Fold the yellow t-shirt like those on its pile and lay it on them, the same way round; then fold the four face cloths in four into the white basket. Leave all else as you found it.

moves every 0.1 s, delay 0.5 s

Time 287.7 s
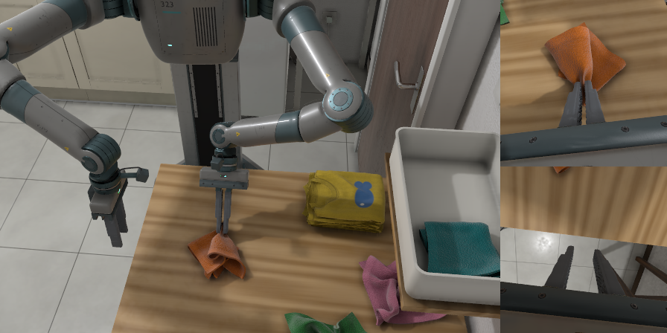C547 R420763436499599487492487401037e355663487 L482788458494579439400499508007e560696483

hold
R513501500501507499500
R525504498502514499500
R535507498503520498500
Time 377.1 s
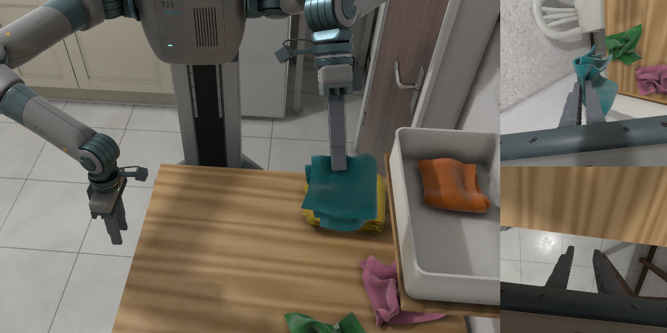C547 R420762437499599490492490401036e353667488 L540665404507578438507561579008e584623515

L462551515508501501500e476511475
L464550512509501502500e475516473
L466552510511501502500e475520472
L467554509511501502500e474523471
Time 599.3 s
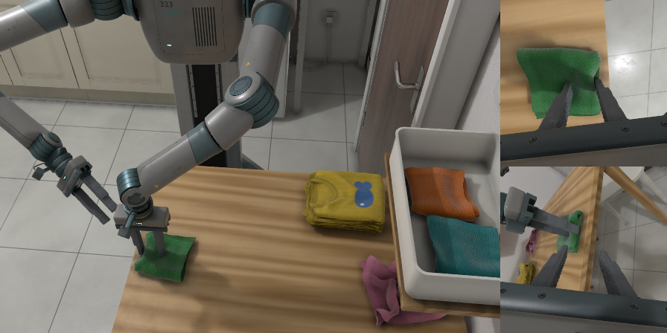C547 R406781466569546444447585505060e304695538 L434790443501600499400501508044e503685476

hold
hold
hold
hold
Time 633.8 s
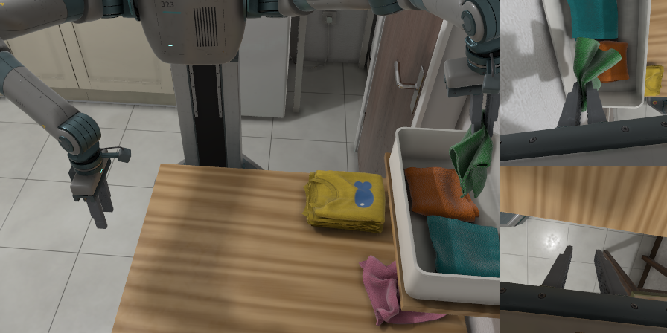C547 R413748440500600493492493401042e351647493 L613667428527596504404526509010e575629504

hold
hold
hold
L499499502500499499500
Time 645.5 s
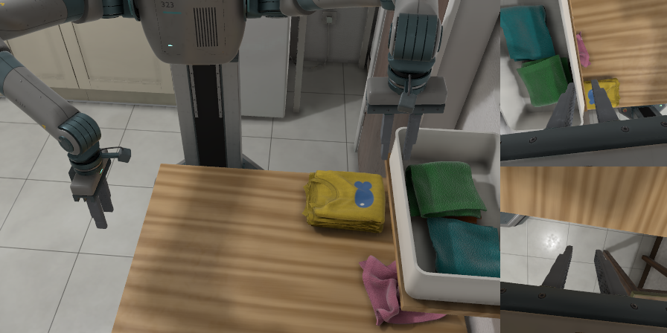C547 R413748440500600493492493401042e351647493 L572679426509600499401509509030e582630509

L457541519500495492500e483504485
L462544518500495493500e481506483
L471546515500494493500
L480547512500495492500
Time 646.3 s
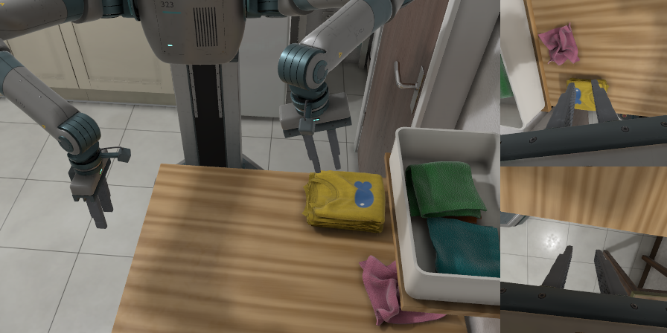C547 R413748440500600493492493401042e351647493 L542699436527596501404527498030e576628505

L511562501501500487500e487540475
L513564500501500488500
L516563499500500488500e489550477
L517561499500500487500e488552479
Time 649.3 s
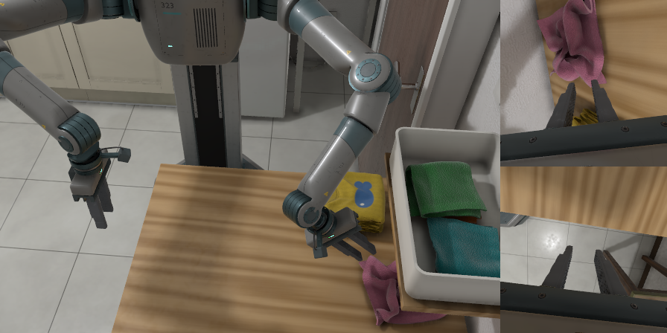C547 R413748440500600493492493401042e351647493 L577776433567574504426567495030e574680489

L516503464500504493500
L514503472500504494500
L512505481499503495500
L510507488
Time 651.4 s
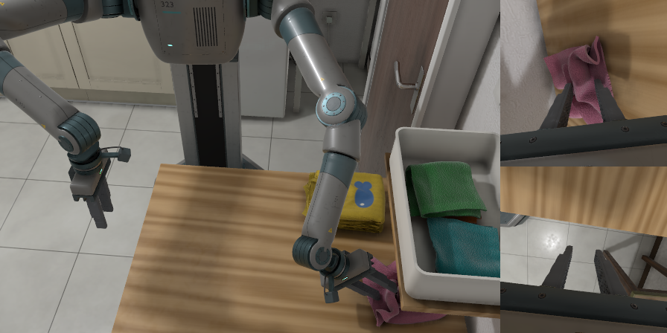C547 R413748440500600493492493401042e351647493 L587787411574567500433574499041e556699482

L459503499501502505500
L456503499501503508500
L455503501501503509500
L452503502501503510500
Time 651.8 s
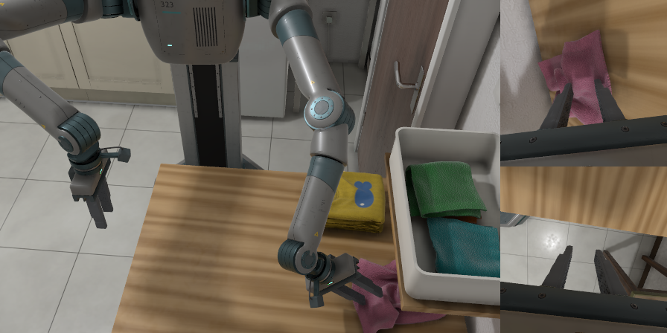C547 R413748440500600493492493401042e351647493 L576787408573569500431573499041e548700480

L450503503501504510500e487496497
L448503504501504510500e486496497
L446503505500504510500e487497497
L445504506500504510500e484499496
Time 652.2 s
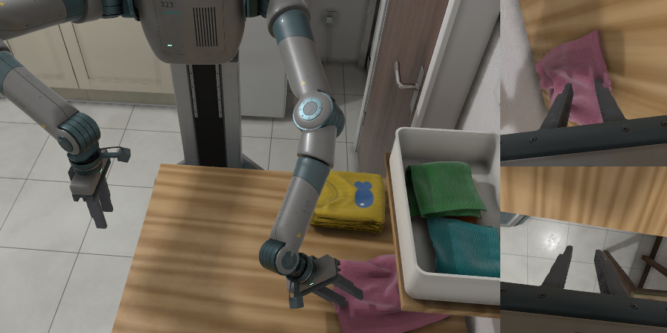C547 R413748440500600493492493401042e351647493 L564787406569572500428569500041e542700479

L442504507501504511500
L443503507501504510500
L458503507501502508500
L476502505
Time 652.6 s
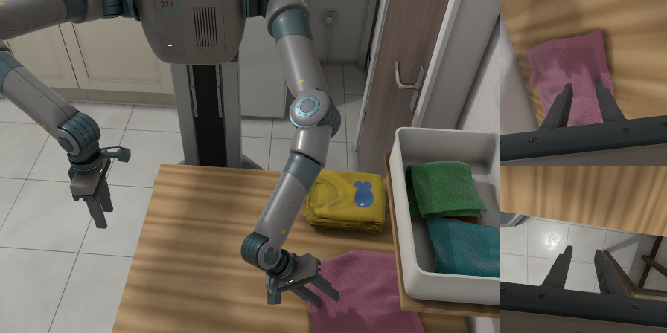C547 R413748440500600493492493401042e351647493 L549788406562579497421562504042e540697478

hold
hold
hold
hold
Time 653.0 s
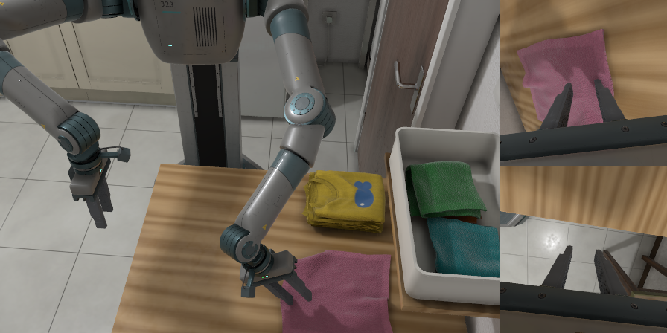C547 R413748440500600493492493401042e351647493 L531788407553585495416553507042e536696477

L489502497501501502500
L479502493501502505500
L468502490501502507500
L463503490501502507500
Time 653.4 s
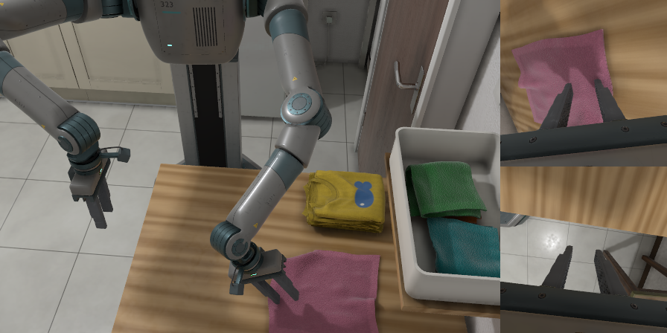C547 R413748440500600493492493401042e351647493 L525789408550587495414550508042e535696477

L459503492501502507500
L456503494500503508500
L451503496501503509500
L446503498501503510500
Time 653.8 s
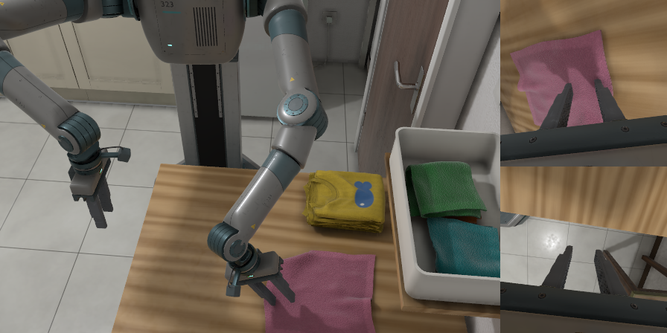C547 R413748440500600493492493401042e351647493 L522789406547588495412547509042e533696477

L443504500501503510500
L443504503501503510500e457506505
L446503506501503509500
L449503508501503507500
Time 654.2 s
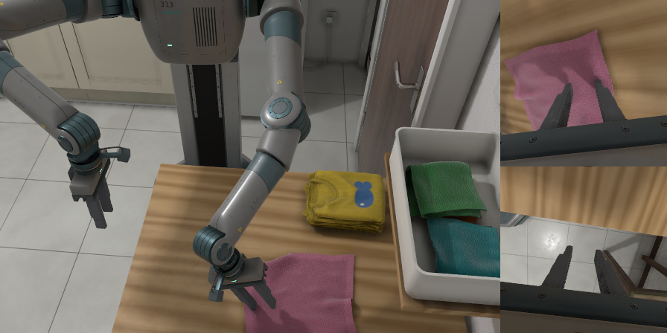C547 R413748440500600493492493401042e351647493 L509789403540592495409540512042e523699476

L453503510501503506500
L456502510501502505500
L459502511501502505500
L464502511501502504500
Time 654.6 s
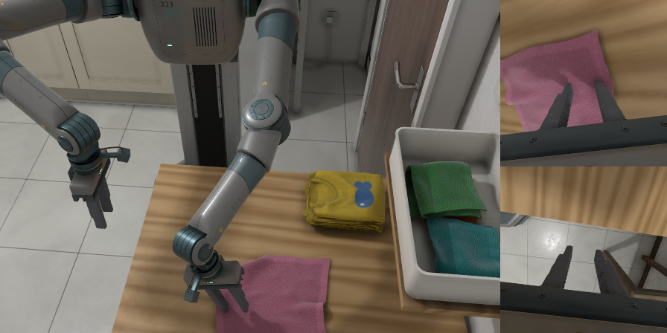C547 R413748440500600493492493401042e351647493 L491790402530595495406530515042e512701477

L474501509
hold
hold
hold
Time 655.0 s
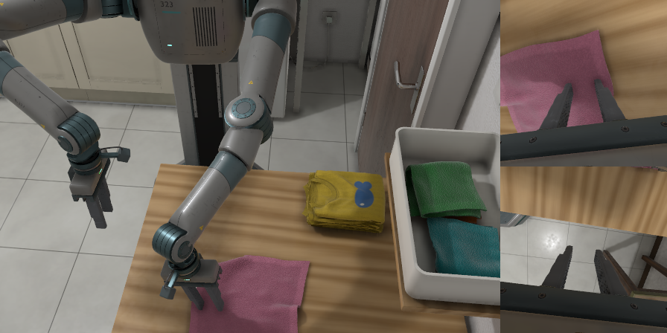C547 R413748440500600493492493401042e351647493 L476791403523597495405524518042e502701478

hold
L501494504
R501500501 L501487504
R502502500 L501482504
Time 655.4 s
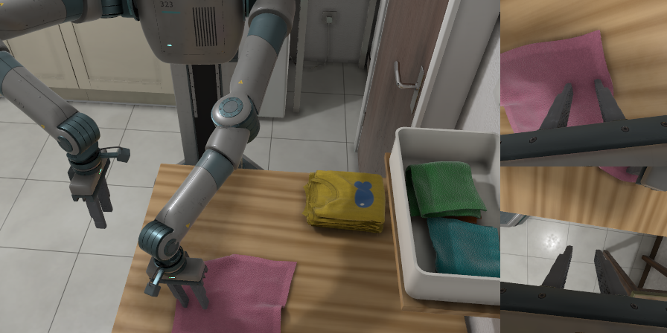C547 R413748440500600493492493401042e351647493 L468791405521598496404521519042e494702480

R503503500 L502480504500501501500
R505504500 L506481505501506502500
R506505499500500501497 L510482506503513502497e527486493
R508507497 L518483509504517503500
R510508495 L525484512505519503500
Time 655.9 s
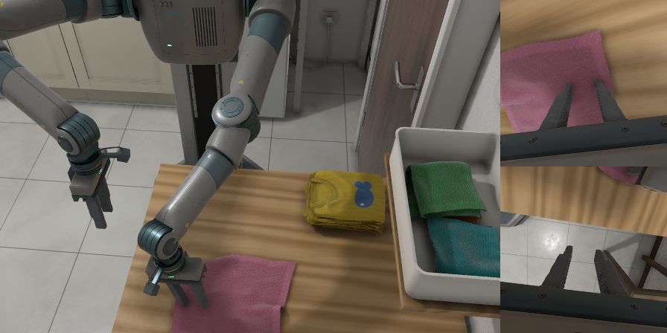C547 R413748440500600493492493401042e351647493 L468790405521598496404521519042e495702480

R513510494501500500500 L533485515505520503500
R516512494 L537486518505520503500
R517513493 L541487519504520503500
R518514493 L542489519505520503497e556490503
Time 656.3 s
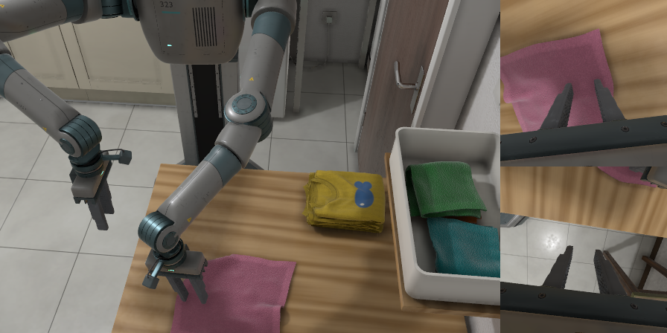C547 R414750440500600493492493401039e352648492 L468784406519598495405520525039e503697477

R519514492 L541491518505520503500e552491506
R520514493500500500500 L539493518505520503500e545494506
R520514492 L536496517504521503500e541497507
R521514493501500500500 L534498516503521503500
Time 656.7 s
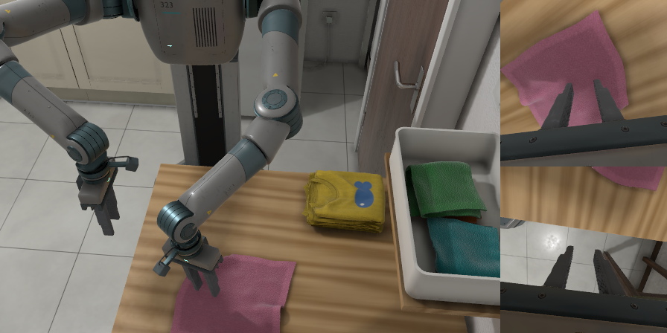C547 R417753437500600494492494400039e356651489 L477779410516599496413516546039e521692475

R522514492 L532499515502522502500
R523514492501500499497 L531499515502522502500
R525515491501500499500 L530500514502522502500
R526515491e531518488 L530500514502521502500
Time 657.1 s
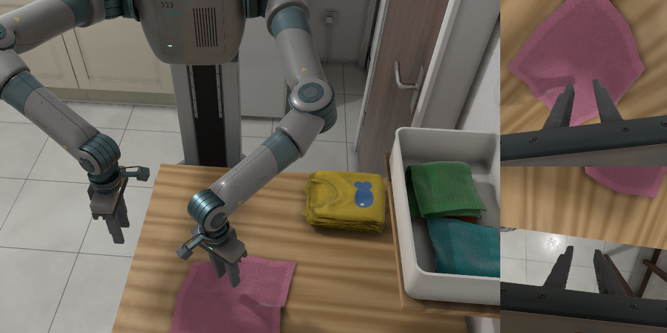C547 R423758435500600495492495400039e362655486 L490777415511599498425510565036e540688477

R528516491501500500500 L530501514502521502500
R529516490501500500500 L529501514501522503500
R531517490 L529501514501522503500
R531517489501500500500 L529502514501522503500e526500512
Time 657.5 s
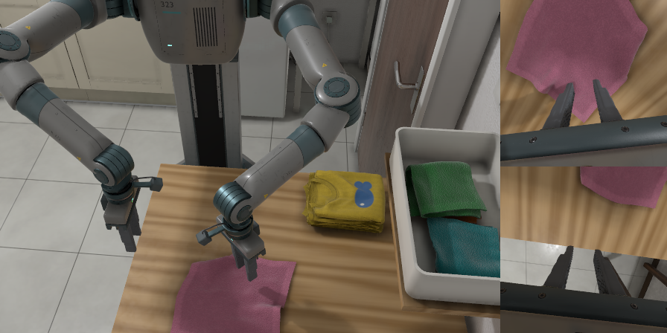C547 R430763432500600496492496400036e370659482 L501776420508600498443506582036e554687480

R533518490 L529504514502522502500
R534518489501500500500 L528505514502522502500
R536519489 L528506514501522502500
R535518489e544527497 L526506513501521502500
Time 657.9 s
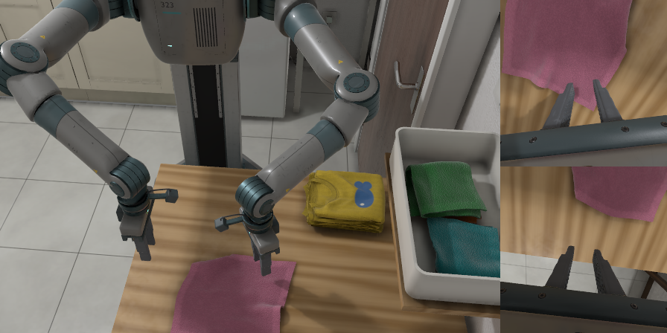C547 R439768429500600498492498400036e379664479 L511777424505600498464504593036e565688485

R526513493500500499500e532521499 L519504510501515501500
Re520512499
hold
hold
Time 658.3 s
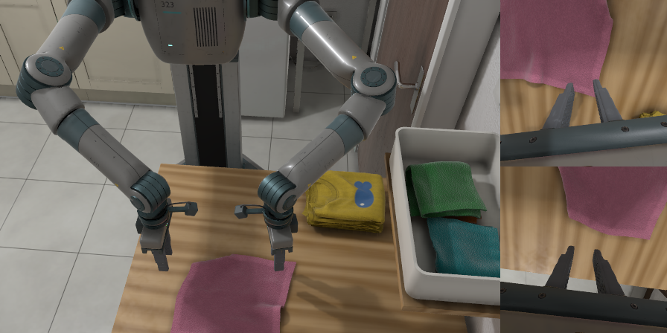C547 R450774425500600499492499400036e391672477 L520778429502600499489501599036e575687490

L499499501500500500500
hold
hold
R505517504
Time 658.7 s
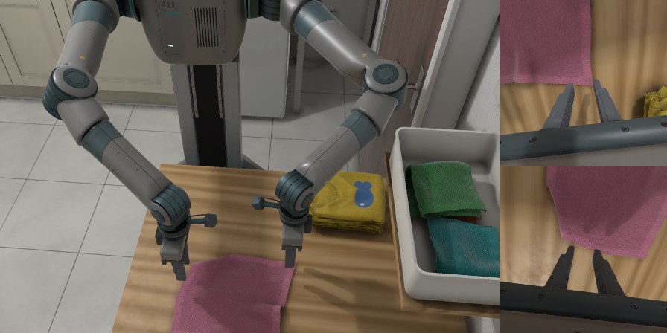C547 R460780422500600500492500400036e402678476 L527780432500600500507500600036e581688494

R510534506
R510539507
R507531505
R502518502
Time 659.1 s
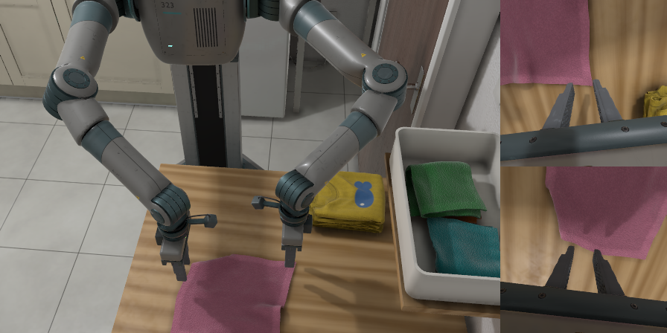C547 R460780422500600500492500400036e402678476 L527780432500600500508500600036e581688494

R500511502
hold
hold
hold
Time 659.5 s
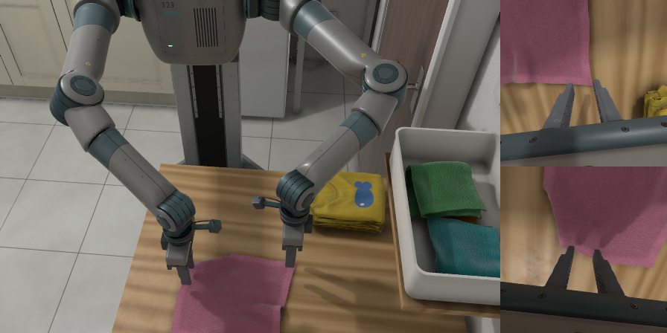C547 R462788423500600501492501400036e405684476 L528780432500600500508500600036e581688494

R499502501500500500490
R499502502500500500490
R499502502
hold
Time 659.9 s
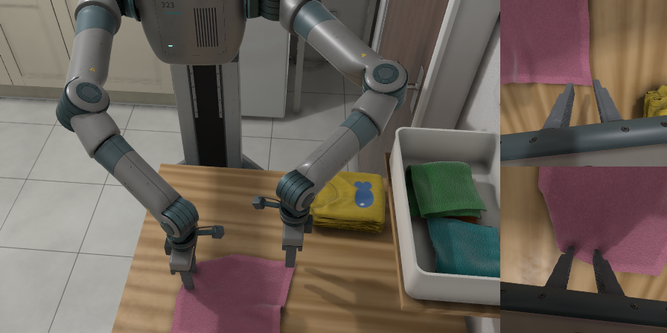C547 R463792423501600500492500400036e406688476 L527780432500600500508500600036e581688494

hold
R499502502500500500494
hold
hold
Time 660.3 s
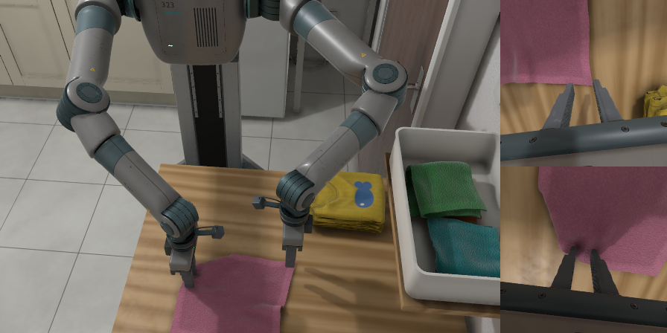C547 R463792423501600500492500400026e406688477 L527780432500600500508500600036e581688494

hold
R499502502500500500493
hold
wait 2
R498502502500500500494
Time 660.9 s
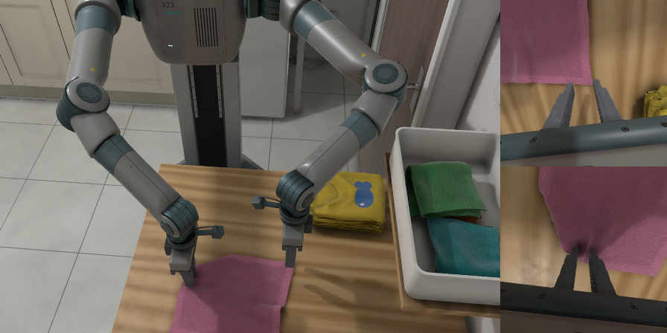C547 R463792423501600500492500400021e406688476 L527780432500600500508500600036e581688494

hold
hold
hold
hold
hold
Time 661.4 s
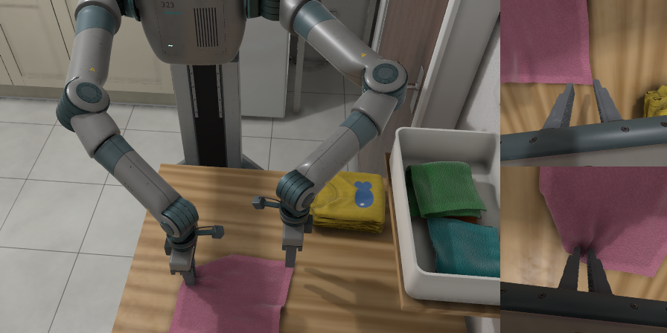C547 R463792423501600500492500400014e406688476 L527780432500600500508500600036e581688494

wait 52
R500491502501500501500e506495501
R501481503502500501500
R503471503502500500500
R503466504502500500495
R503464504502500500500
R503464504503500500500
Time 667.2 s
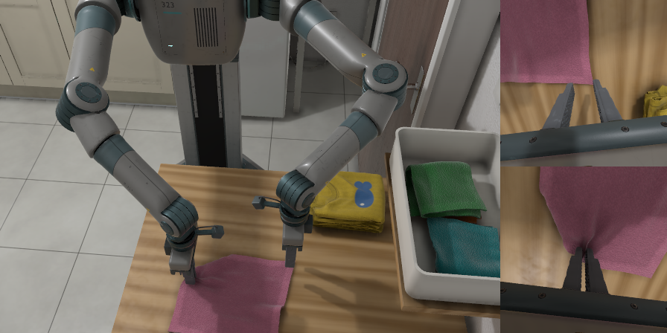C547 R463792423501600500492500400007e406688476 L528780432500600500508500600036e581688494

R503465504e503483500 Le497501498
R502467503502500499500e502483500
R502476503502500500500
hold
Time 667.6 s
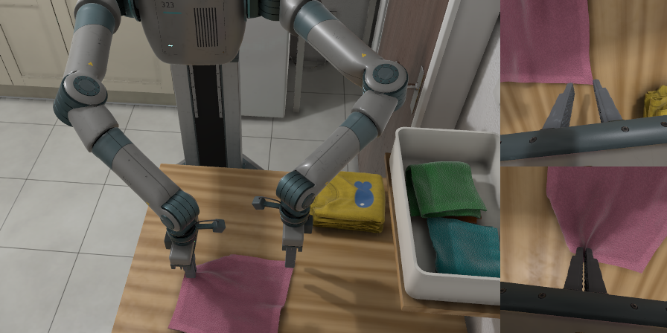C547 R464784424500600502492502400004e406683476 L527780432500600500508500600036e581688494

R500494502501500500500
hold
hold
R499499502
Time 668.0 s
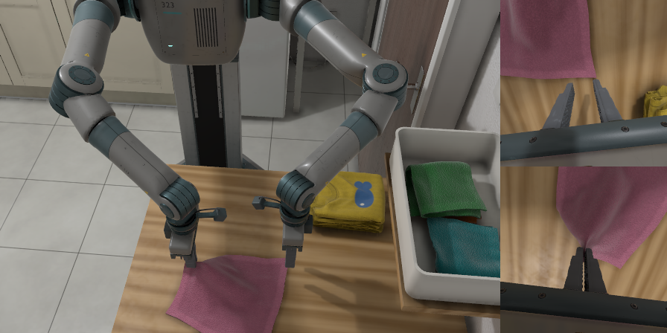C547 R465773425501600504492504400004e406676476 L527780432500600500508500600036e581688494

hold
R498493502502500500500
R497482503504500499500
R496474504506500499500
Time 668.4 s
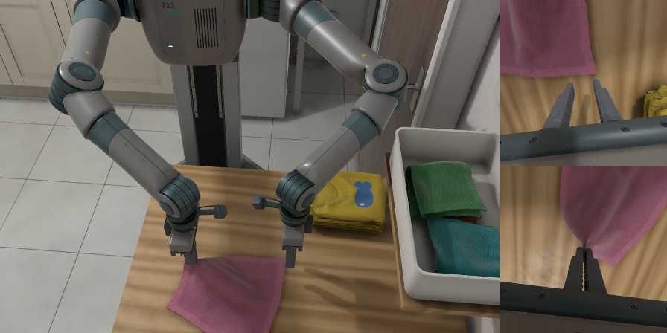C547 R465771425500600505492505400004e406674476 L528780432500600500508500600036e581688494

R494472506507500499500
R492477509510500499500
R490483513513500499500
R487489517516500498500
R483492522518500498500
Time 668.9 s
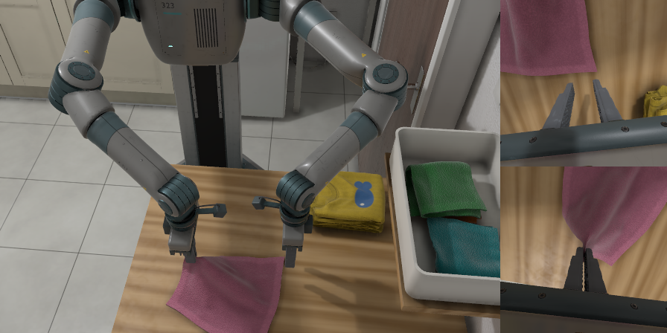C547 R465768425501600508492508401004e406674476 L528780432500600500508500600036e581688494

R479494527519500498500e500514499 Le497501498
R476495532519500498500
R478496530516500499500
hold
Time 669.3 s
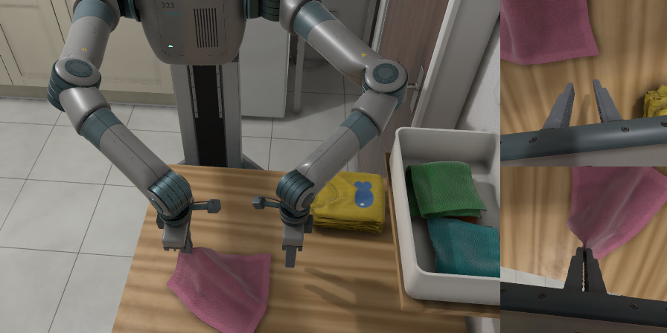C547 R463761428502598519492519402004e405673476 L527780432500600500508500600036e581688494

hold
hold
R499499503501500500500
hold
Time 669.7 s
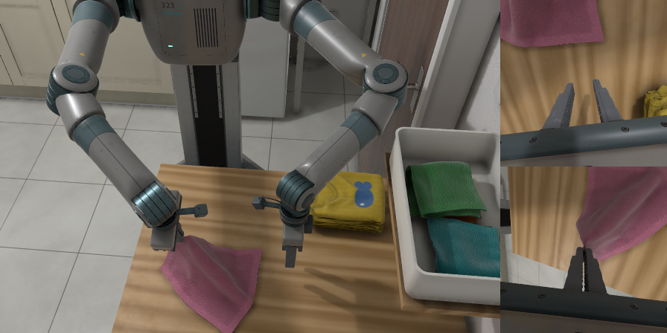C547 R456760436504592538492538408004e403676476 L527780432500600500508500600036e581688494

hold
hold
hold
hold
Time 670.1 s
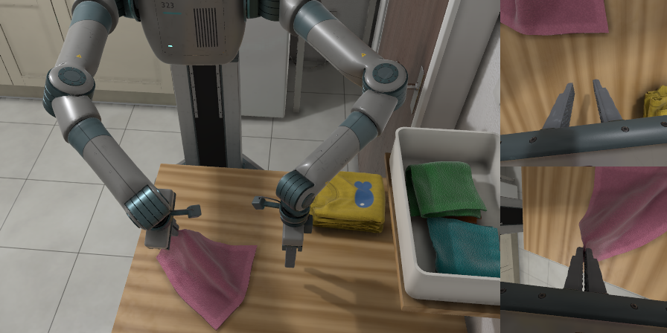C547 R454759439504590544492544410004e401677476 L528780432500600500508500600036e581688494

R498508500
R497517498501500500500
R497524496502500499500
R497525494
R497523492500500500500
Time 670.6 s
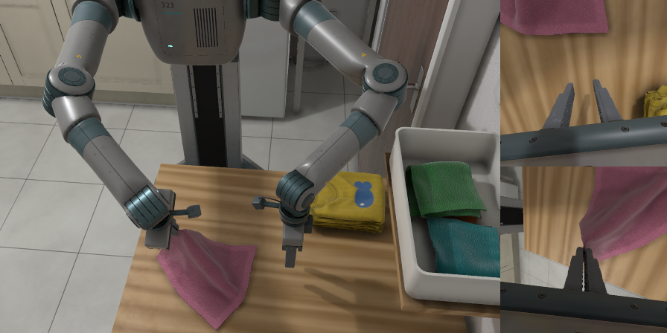C547 R454759439504590544492544411004e401678476 L527780432500600500508500600036e581688494

R497521491497500501500
R498520489495500501500
R499518487494499500500
R498517484495500500500
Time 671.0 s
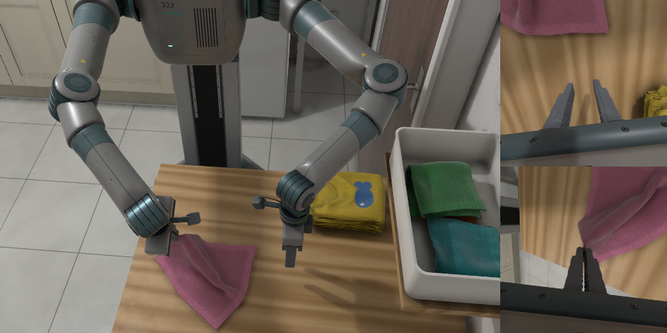C547 R454765438504589545493545411004e403682476 L527780432500600500508500600036e581688494

R499515484495500500500
R499509488496500501500
hold
hold
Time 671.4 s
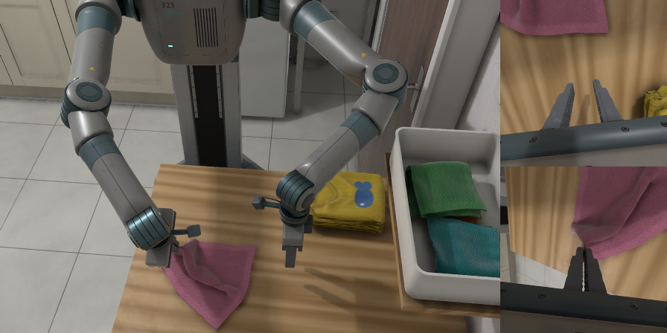C547 R453772434504590543492543410004e408688477 L527780432500600500508500600036e581688494

R498499502
hold
hold
R498508503497500500500 L494498503
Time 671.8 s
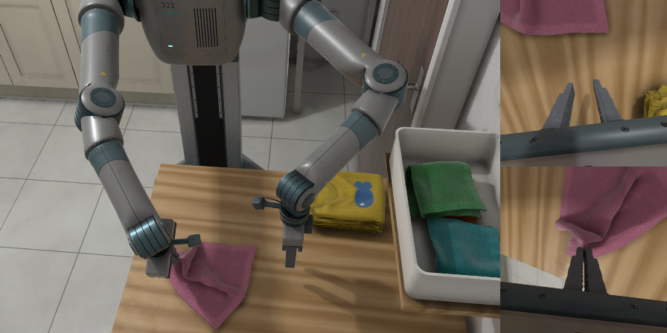C547 R453777429503592539493539408004e414693478 L528780432500600500508500600036e581688494

R497517504494500500500e484500497 L488497506
R495523504492500500500e477499497 L483496509
R495523504492500500500e479498499 L480496510
R496519503492500500500 L480497511
R497515503492500500513 L480498511
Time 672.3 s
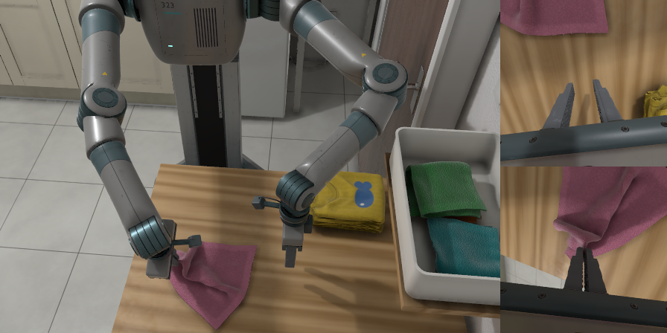C547 R453777428503593538493538408004e416693478 L527780432500600500508500600036e581688494

R497509502492500501500 L480499512
R498505502492500501522 L478499513
R498502502493500500500 L477499513
R499501502493500500517 L476500514
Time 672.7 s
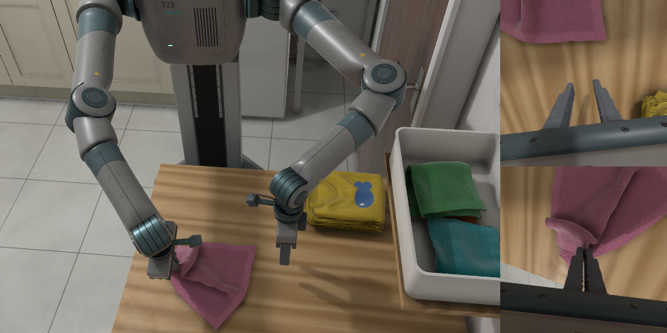C547 R452783429502595532492532405004e408692477 L523780434500600500508500600036e580688493

R498501502494501500500 L478500513
R498499502494500500496 L479501513
R496494502494500500500 L481500512
R494488504494500500494 L482501511
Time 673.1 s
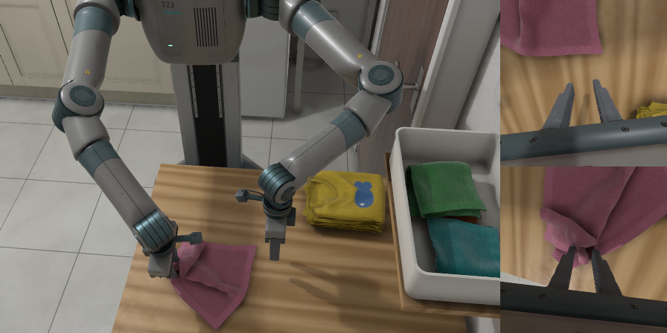C547 R452788429501597523492523403035e402690477 L517780437500600500508500600036e578688492

R492478507494500500500 L484501510
R490468510494500501496e478466502 L485502509e491500495
R487457512494500501500e474459504 L487503509
R486453513494500501500e474456506 L488503508
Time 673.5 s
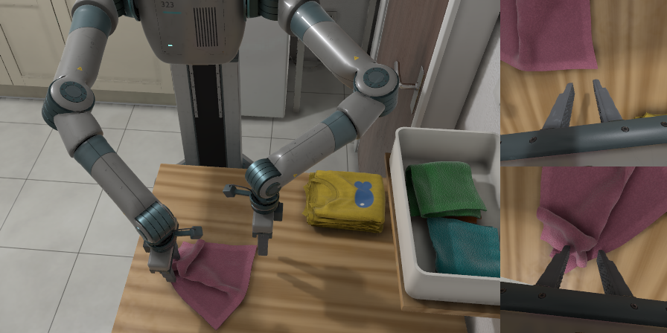C547 R451789429501599516492516402050e398686476 L510780441500600500508500600036e575689490

R488464510 L492503506
R493479506498500500500
R497493503
hold
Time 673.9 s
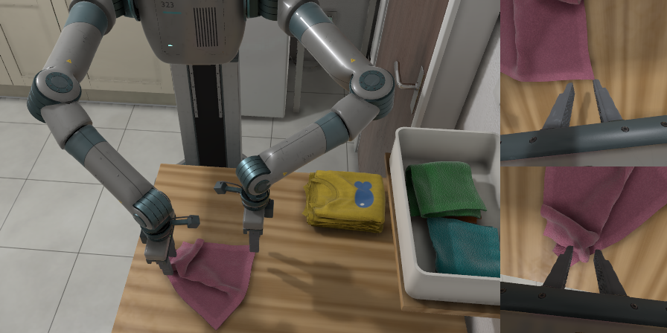C547 R449783430501600509492509401040e391679476 L504781444500600500508500600036e573689489

hold
hold
hold
hold
